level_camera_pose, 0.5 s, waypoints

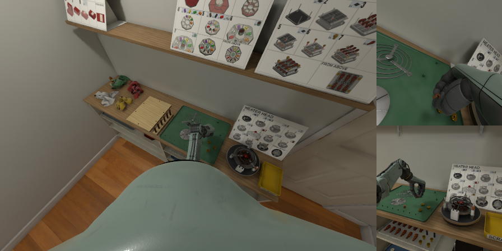R 138 871 497, 1 100 -1, 78 0 63, 6, tips 20 42 148, 30 68 149, 9 66 150, -13 51 67. Base. Camera 1807, 0 83 56, 100 0 0
R535718374501600499578500563006t500500500i500500500m500500500r500500500 B500500500

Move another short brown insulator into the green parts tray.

R529730376500600500574500567000t500511497i499496499m499493496r500499501
